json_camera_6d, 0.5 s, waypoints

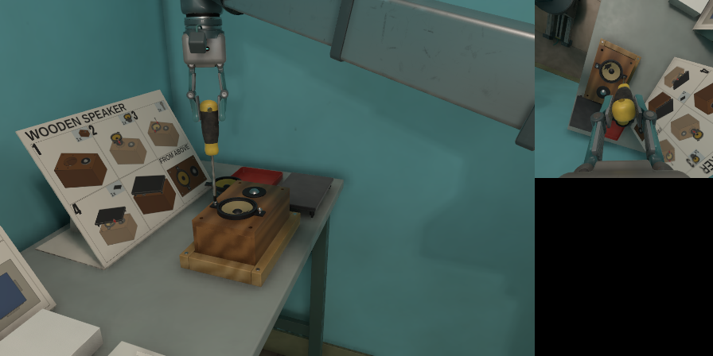R -106 -119 716, 2 95 32, -100 4 -7, 32. Base. Camera 466, -1 -92 -40
{"arm": {"position": [-0.106, -0.119, 0.716], "rotation": [0.076, 0.321, -0.944, -0.997, 0.040, -0.066], "gripper": 0.032}, "base": [0.000, 0.000, 0.000]}

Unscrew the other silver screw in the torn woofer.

{"arm": {"position": [-0.106, -0.117, 0.718], "rotation": [0.552, 0.249, -0.796, -0.832, 0.229, -0.505], "gripper": 0.023}, "base": [0.000, 0.000, 0.000]}
